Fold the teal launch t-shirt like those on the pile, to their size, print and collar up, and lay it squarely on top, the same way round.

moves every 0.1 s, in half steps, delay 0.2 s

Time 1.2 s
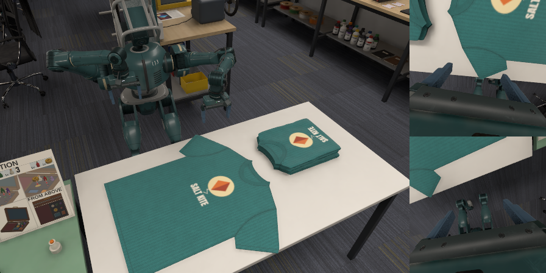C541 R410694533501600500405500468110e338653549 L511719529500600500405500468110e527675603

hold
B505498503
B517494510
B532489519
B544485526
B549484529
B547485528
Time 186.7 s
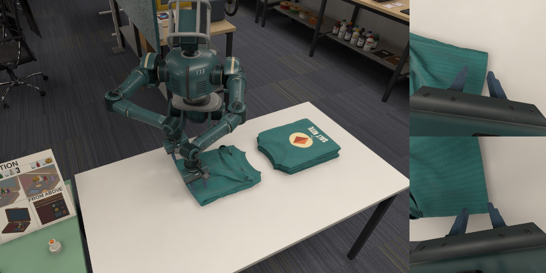C541 R469757498513599505411514457044e397695532 L492757453517598495410513458044e533698512

R500508500 L498510499500500500500
hold
hold
R498510499 L500508500
R496520500 L500518500
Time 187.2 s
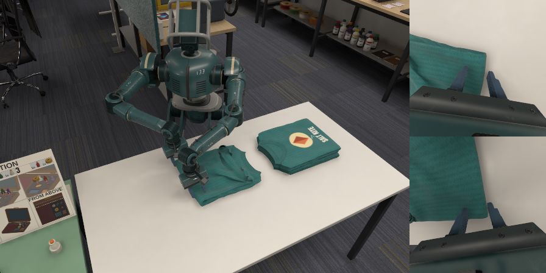C541 R469760498513599505411514457044e397697532 L491761453518598495411514457044e531700513

R494524499502500501500 L500524500
R494522499 L500522500
R498520499 L500518500
R500516500 L500516500
R500514500 L500514500
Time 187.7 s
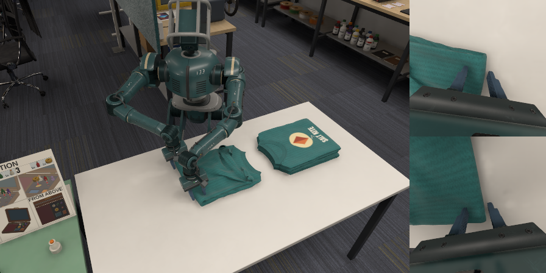C541 R468766498512599506411514457044e397699532 L492766453518598495411514457044e530703513

R500514500 L500514500
R500514500 L500514500
R500512500 L502514501
R500510500
hold
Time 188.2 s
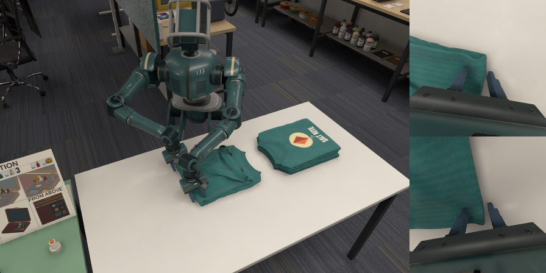C541 R468769498513599506411514457044e397701532 L492769453518598494411514457044e529704513

L500508500
hold
R500508500499500502495 L502508501502500501495
R502508501500500500500
R502508501502500501494 L504508502501500498492
R504508502503500499500 L504508502
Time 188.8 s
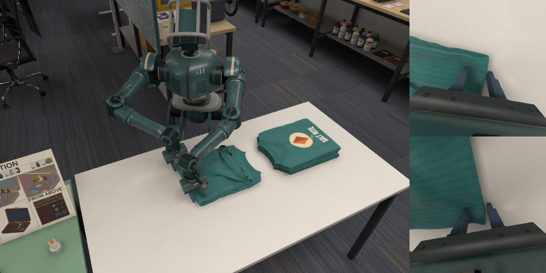C541 R468769498513599506411515457039e397701532 L492769453518598495411514458039e529705513

R504510502501500498493 L504508502501500498493
R504510502501500498500 L506508501504500497500
R502510501503500499494 L504510500502500496494
R503510504503500499500 L506508501
R504510505502500496493 L505508503502500496494
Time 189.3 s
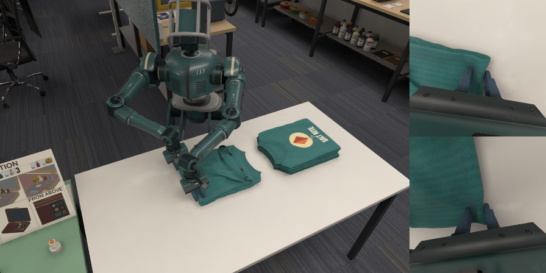C541 R469769498516598507411517457024e397702532 L493769453521598496411517458024e528704513

R504510505502500496500 L506510501
R504512505504500497491 L506510501502500496490
R506510506503500499491 L510510503502500496490
R506512506502500501493 L510512503501500498494
R504512505502500501493 L508512502502498501494e506496497
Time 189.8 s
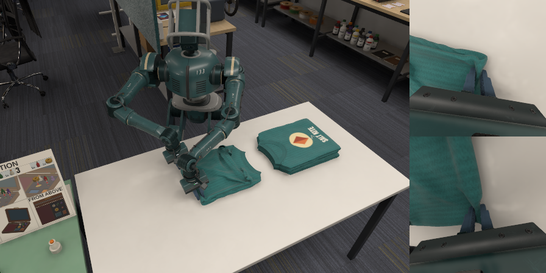C541 R470768499519598508412521457013e396703532 L494769454524597497411520458013e528704513

R503514504502500501495 L506510501502498501494e502496496
R499516502502500501495 L505514498501500498495
hold
L504514500
hold
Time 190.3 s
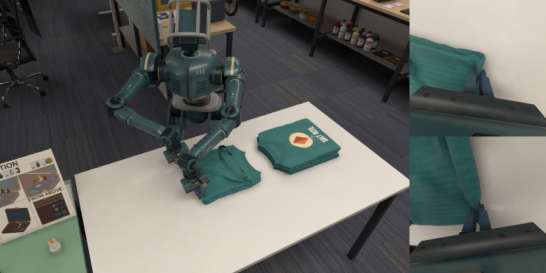C541 R471768499519598508412521457008e397703532 L494768454524597497411521458008e528703513

hold
R501502503501500503500 L506502501501500503500
R504488502500500504500 L506490501
R506476501497502505500 L504478500498498504500
R505464503496502503500 L502468501497500505500
R505456503496500503500 L504458502496500507500
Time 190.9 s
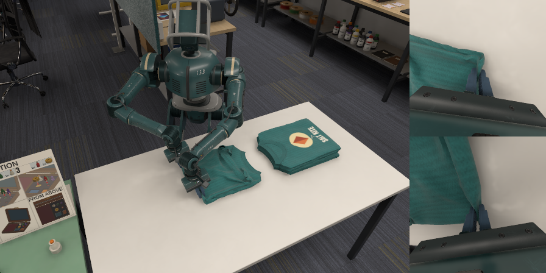C541 R472765499517598507411518458008e397701532 L495765455522597497411519458007e532702513

R506454501495500504500 L504456502495500509500
R506454501495500504500 L504454500494500511500
R506454501494500503500 L504454500494500511500
R508450502494500503500e508462498 L502452501492500511500
R508450502494500506500 L504454502492500511500
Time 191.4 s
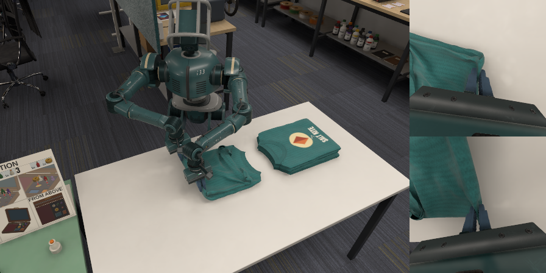C541 R473753500514599502411514457008e398694531 L496753455514599492410509458007e542696512

R506454501494502506500 L504454500494500511500
R507456499494502503500 L504458500494500511500
R504458500494500503500 L504460500494500511500
R506460501 L506462501494500511500
R506464501496500503500 L504466500495500509500
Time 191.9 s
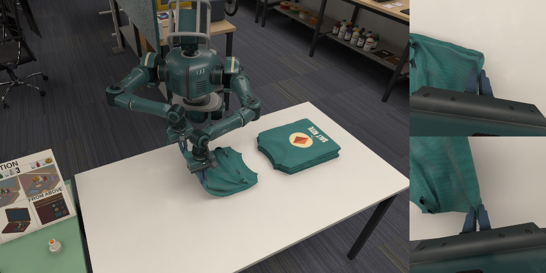C541 R475740500510599497410508457008e400685531 L497741455504599485410497457007e551691513

R504470500496500503500 L503472499496500507500
L503482499
R500496500
R500500500
hold
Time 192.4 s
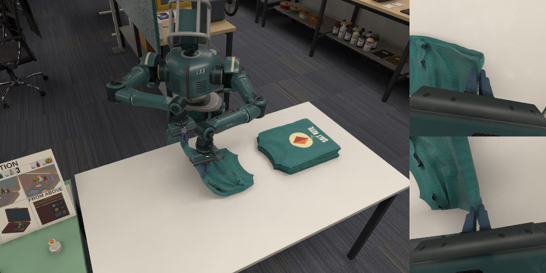C541 R476734501509599495410505457008e401681531 L498735455499599483410492458007e555689514

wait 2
R499486497497500501500 L498486499496498503500
R497470496 L495470497494498506500e511482506
R495458497497502501500 L496460495494500508500
R491456495497502501500 L496458495494500508500
R492454494495500502500 L492454494493500510500
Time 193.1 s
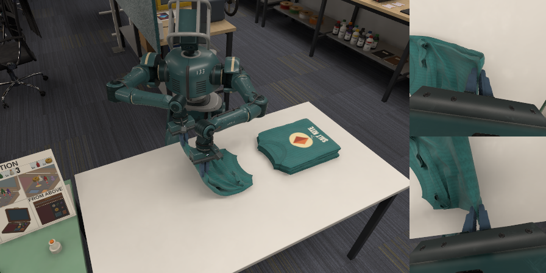C541 R476730500508599493410505456008e401679532 L497731455496598480410488457007e556686515

R492452494495500502500 L490452493493498510500
R490448493 L490448493493498510500
R489446492496500500500e497468510 L489448492491500509500
R490446490495500502500 L487444491490500510500
R490446490495500502500 L487444491490498510500
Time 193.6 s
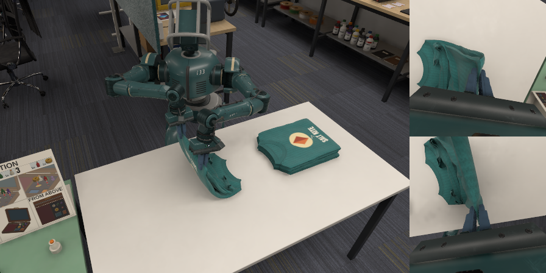C541 R473717498508599490410503457008e400672534 L495718453489596474412478458007e557682516

R488444489495500502500 L486444488492498511500
R483442489495502502500 L484444487492500511500
R483444489496502500500 L483444489490500510500
R484444487496500500500 L485444490490498510500
R484444487496500500500 L483444489493498510500e486476501
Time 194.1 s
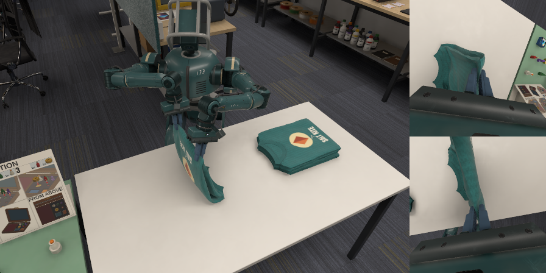C541 R470701496507599485410500457008e400665536 L491703450479592466415466460007e556677516

R482444488 L480446487493498510500e484470505
R480448487496500498500 L478448486493500510500e480474503
R480450487 L481450485494498508500
R481452485497500501500 L481452485492498507500
R481456485497500501500 L480456487492498507500
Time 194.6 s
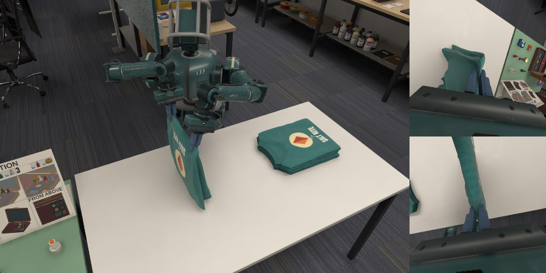C541 R465687492508598482410500457008e400659539 L486688447472587459419456461007e550671517

R481458485496500500500 L480458487494500508500
R480460487 L480460487494500508500
R482464488498500499500 L482464488494500508500
R485470490498500499500 L485470490494498506500
R491482495 L492484494
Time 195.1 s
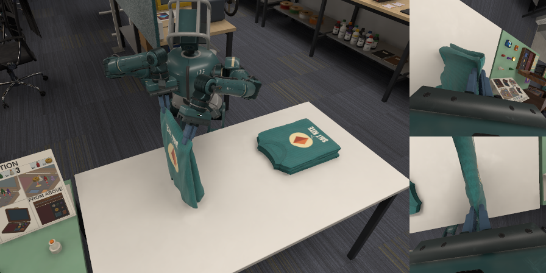C541 R459675488509598480410499457008e402655541 L481677443467582454422449463006e544666517

R496494498 L496494498
hold
hold
L500500500
hold
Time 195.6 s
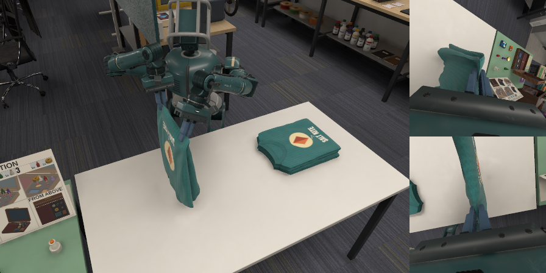C541 R458672487509597479410499457008e402654541 L479674442466581452424447464006e542665518

hold
hold
hold
hold
hold
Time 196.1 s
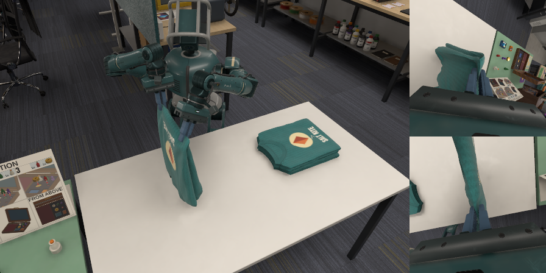C541 R458672487509597479410499457008e402654541 L479674442466581452424447464006e542666518

hold
hold
hold
hold
hold
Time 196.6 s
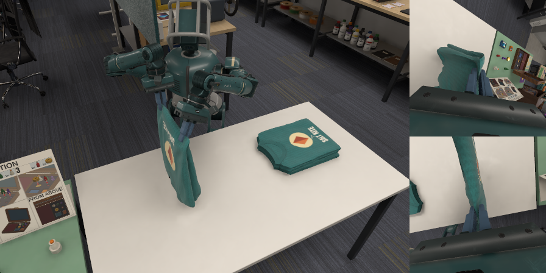C541 R458672487509597479410499457008e402654541 L479674442466581452424447463006e542666518

hold
hold
hold
hold
hold
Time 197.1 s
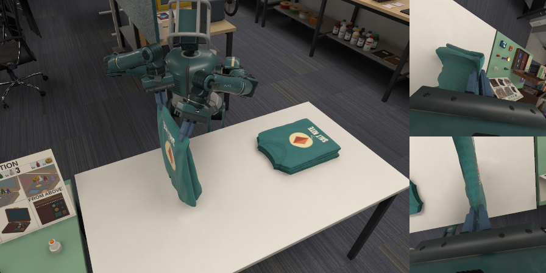C541 R458672487509597479410499457008e402654541 L479674442466581452424447463006e542666518

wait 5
B498503500
B496507500
B493511500
B490515500
B487520500
B485524500
B484526500
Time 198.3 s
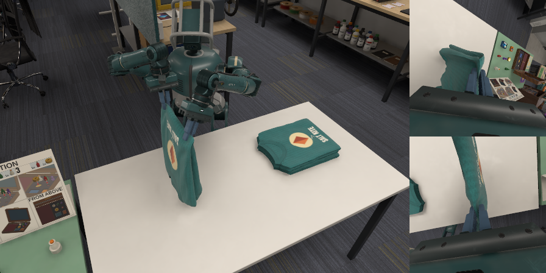C541 R463672490509597479410500457008e409654545 L485674445466581452424447463006e549666521

B482529500
B480532500
B478534500
B477536500
B477537500
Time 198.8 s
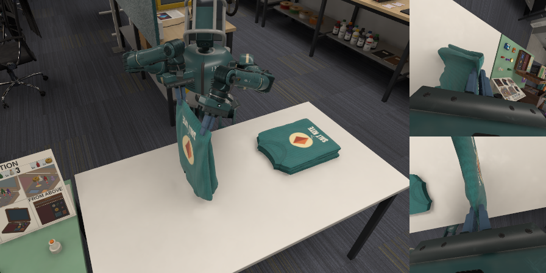C541 R480672498509597479410499457008e427654553 L502674452466581452424447463006e567666529

B477538500
B476538500
B476537500
B477537500
B477536500
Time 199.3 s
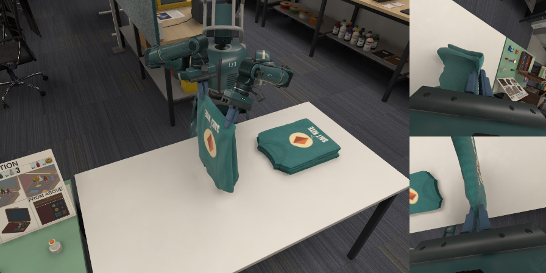C541 R502672508509597479410499457008e449654563 L524674463466581452424447463006e588666539

B478534501
B480532501
B482530500
B483527499
B485523500
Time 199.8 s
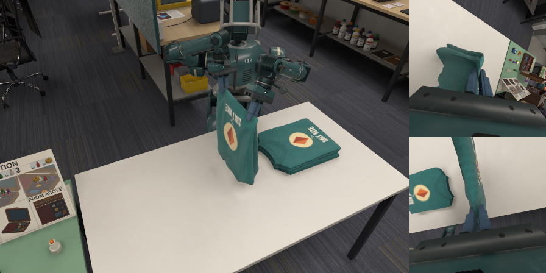C541 R522672517509597479410499457008e468654572 L544674472466581452424447463006e608666548

B488519500
B490516500
B493512500
B495508500
hold
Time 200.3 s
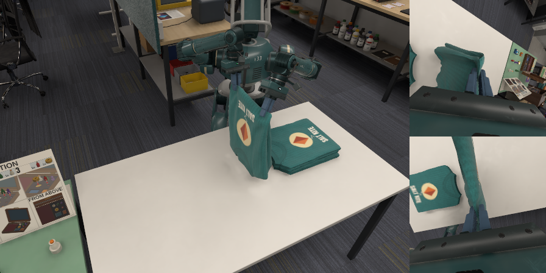C541 R534672523509597479410499457008e479654577 L556674477466581452424447463006e619666553

hold
B500500500
B499502500
B498503500
B497504500
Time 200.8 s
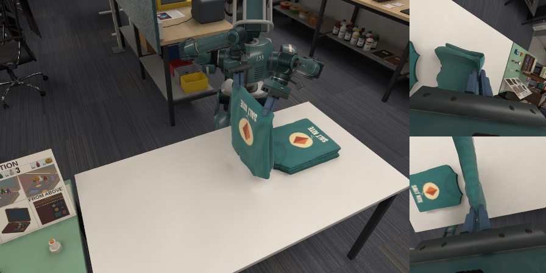C541 R535672523509597479410499457008e480654577 L557674478466581452424447463006e620666554

B497504500
B497505500
B497506500
B496507500
B496507500
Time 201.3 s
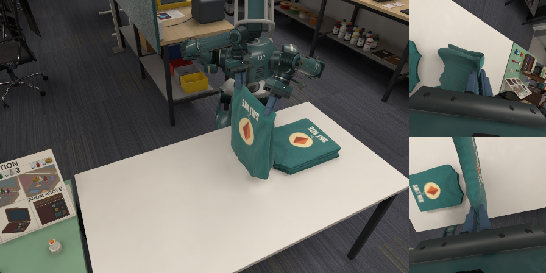C541 R538672524509597479410499457008e483654578 L559674479466581452424447463006e623666555

B495507500
B495507500
B495508500
B495508500
B495509500
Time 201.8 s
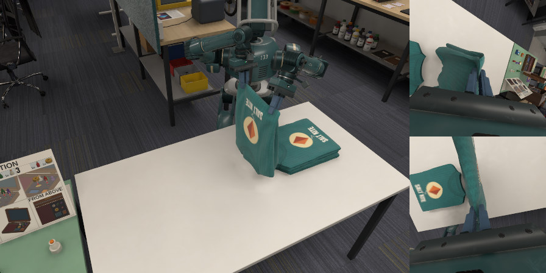C541 R542672526509597479410499457008e487654580 L564674481466581452424447463006e627666557

B494509500
B494509500
B494509500
B494509500
B494509500
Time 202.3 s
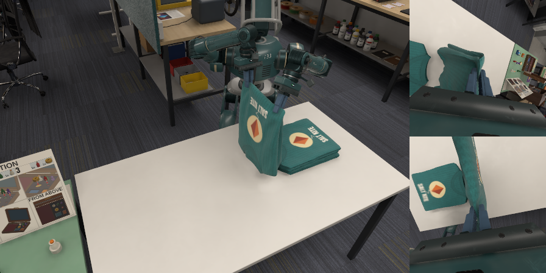C541 R547672529509597479410499457008e492654583 L569674484466581452424447463006e632666560

B495509500
B495509500
B495509500
B495508500
B495507500
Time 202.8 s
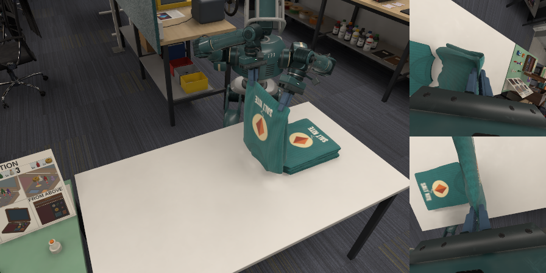C541 R553672531509597479410499457008e497654585 L574674486466581452424447463006e637666562

B495507500
B496507500
B496506501
B496506501
B497505500
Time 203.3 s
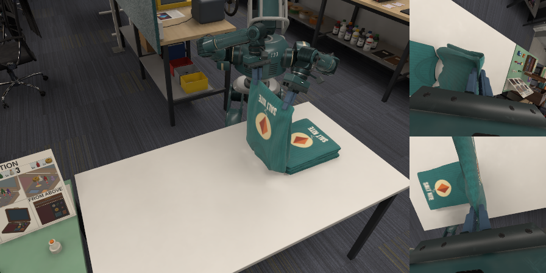C541 R557672533509597479410499457008e502654587 L578674488466581452424447463006e641666564

B498504499
B498503500
B498503500
hold
hold
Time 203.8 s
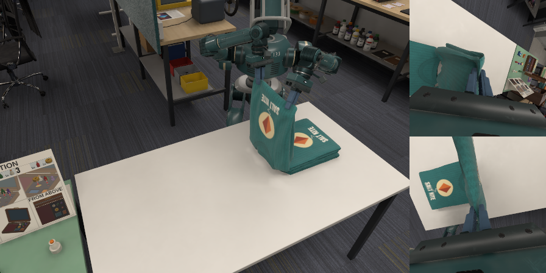C541 R559672534509597479410499457008e504654588 L581674489466581452424447463006e644666565

hold
hold
hold
hold
hold
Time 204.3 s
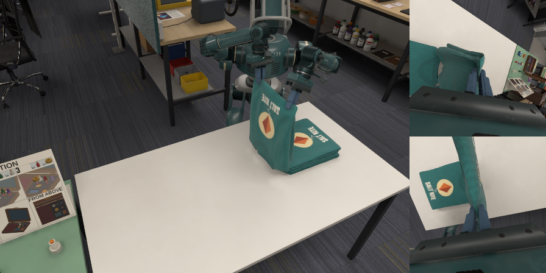C541 R560672534509597479410499457008e504654588 L581674489466581452424447463006e644666565

hold
hold
hold
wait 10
R503506504502500501500 L504506502502500501500
R506512506504500502500 L506512506503502499500
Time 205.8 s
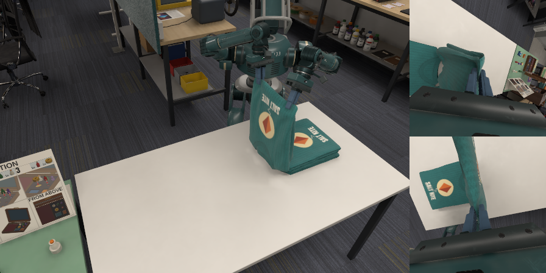C541 R560672534509597479410499457008e504654588 L581674489466581452424447463006e644666565

R508516506505500503500 L508516506504502500500
R507518508505500503500 L507518508505504498500
R508520511505500503500 L510518507507504499500
R508520511506500501500 L510518507
R509518509506500501500 L510518507504502500500
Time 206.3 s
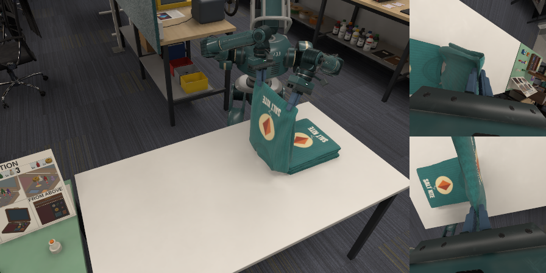C541 R561677536507598484410499457008e505656587 L583678491466584457422449463006e646668564

R509518509505500503500 L509518509507504499500
R507516508505500503500 L507516508
R506514506504500502500 L506514506504502500500
R505508503502500501500
hold
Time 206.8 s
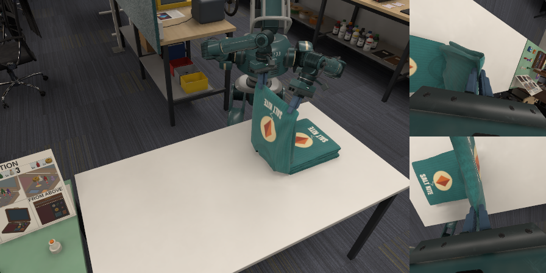C541 R563681539505599489410500457008e506658586 L585683493465586462421451462006e649670564

hold
hold
hold
hold
hold
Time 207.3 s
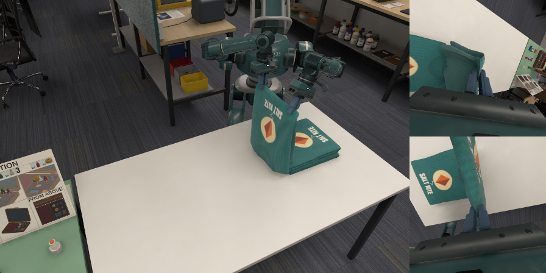C541 R564682539505599489410500457008e506658586 L585683493465586462421451462006e649671564

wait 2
L502500501
hold
R507504504 L508504502501500498500
R516510509502500501500 L515510506502502496500
R521514511 L522516510505502496500
R526516511502500501500 L526518511505500496500
R527518512502500501500 L526518511505500496500
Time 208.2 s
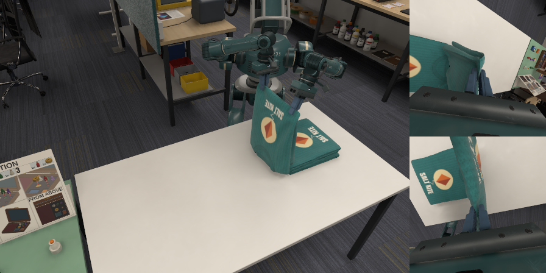C541 R567683540505599490410500457008e507658585 L588685494467587464420454462006e652672564

R529520513504500502500 L527518512505502496500
R531522514 L531520514506502494500
R531522514502500501500 L531522514506502494500
R531522514502500501500 L529522513505500496500
R531522514 L531522514505500496500
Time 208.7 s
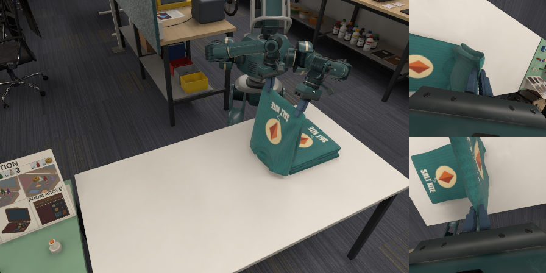C541 R575689544504600492410500457008e511660583 L596690498471590468417459461006e658674565

R531522514502500501500 L531520514505500496500
R529520513 L529520513e528504506
R526520511 L527520512504500497500
R526520511 L526518511503502495500
R522518510502500501500 L522516510
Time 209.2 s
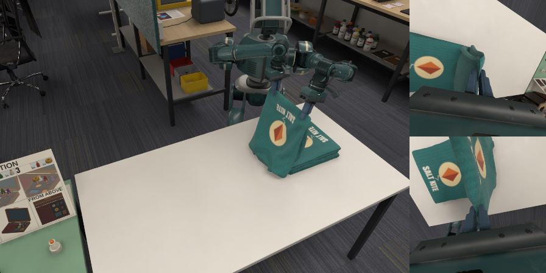C541 R582695547503600493410500457008e515662582 L604696501474592471416463460006e666677566

R519514508 L520514509504500497500
R512508507 L513508505
hold
hold
hold
